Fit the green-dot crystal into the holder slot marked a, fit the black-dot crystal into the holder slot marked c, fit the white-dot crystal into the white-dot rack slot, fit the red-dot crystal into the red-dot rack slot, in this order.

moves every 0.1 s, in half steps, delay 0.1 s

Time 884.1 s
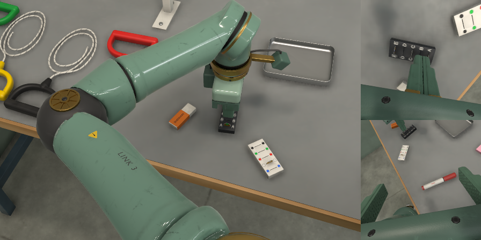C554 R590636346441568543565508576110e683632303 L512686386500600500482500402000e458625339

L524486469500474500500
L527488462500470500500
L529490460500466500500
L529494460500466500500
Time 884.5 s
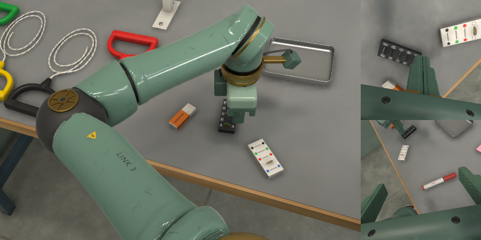C554 R590636346441568543565508576110e683632303 L517683380500600501500501400000e458625339

L529496458500466500500
L529500460500466500500
L529502462500468498500
L526504464500470498500
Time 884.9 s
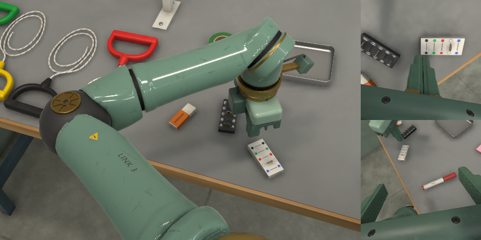C554 R590636346441568543565508576110e683632303 L523683372500600501525501403000e459627340

L520506471500476500500
L515506478498484500500
L510510487498490500500
L503518494
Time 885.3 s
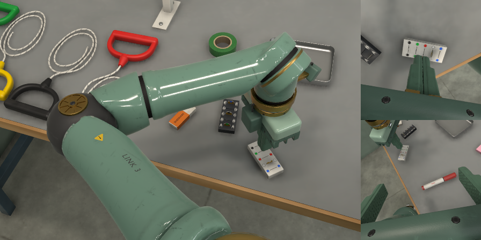C554 R590636346441568543565508576110e683632303 L528684366500600501542500409000e460629341

L500518498
L500510500
hold
hold
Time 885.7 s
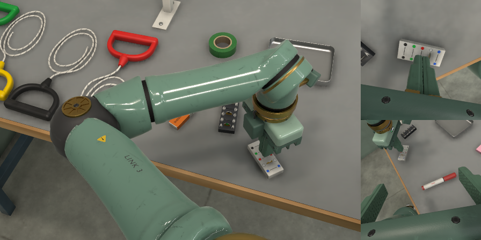C554 R590636346441568543565508576110e683632303 L528687365500600500544500410000e461631341

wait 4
L500504498
L500510500502500500500
L500512500
L500510498
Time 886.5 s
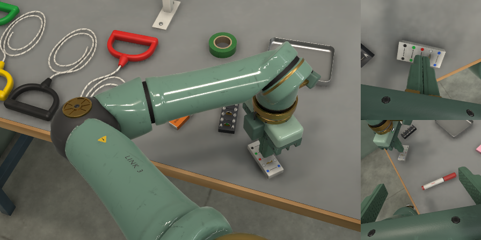C554 R590636346441568543565508576110e683632303 L528688365500600500543500410000e461631340

L500508498
L500506500
L500504500
hold
